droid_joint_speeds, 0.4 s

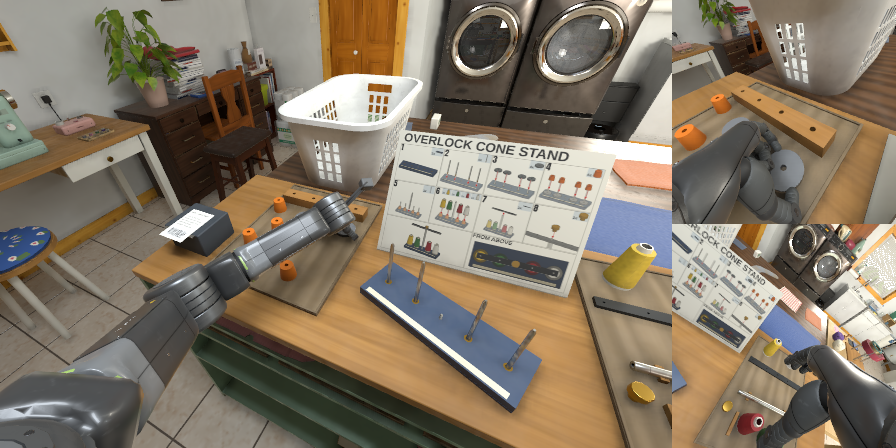R joints 109 66 -69 110 -99 92 -138, 468 -315 1115, 0 0 -100, 100 0 0, 96, tips 15 -12 123, 21 106 124, 4 106 125, -13 107 122, -28 104 102. L joints 57 33 -50 76 17 -72 102, 682 294 812, 41 -24 -88, -51 -86 0, 35, tips 16 -13 112, 15 -81 113, 6 -44 72, -10 -40 64, -21 -39 58. Torso joints 239. Base. Head 25 35. Camera 117 37 1338, 69 35 -63, 43 -90 -4

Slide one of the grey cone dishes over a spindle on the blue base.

[0.01, 0.00, 0.01, 0.00, 0.01, 0.01, 0.00, 0.00, 0.000, 0.000, 0.000, 0.000, 0.000, 0.000, 0.000, 0.000, 0.000, 0.000, 0.000, 0.000, 0.000, 0.000, 0.000, 0.16, 0.08, 0.02, 0.21, 0.17, -0.23, -0.12, 0.79, 0.000, -0.005, -0.005, 0.002, 0.003, -0.007, 0.000, 0.000, -0.010, 0.000, 0.000, -0.009, -0.001, -0.003, -0.006, -0.003, 0.000, 0.000, 0.000, 0.00, 0.00]
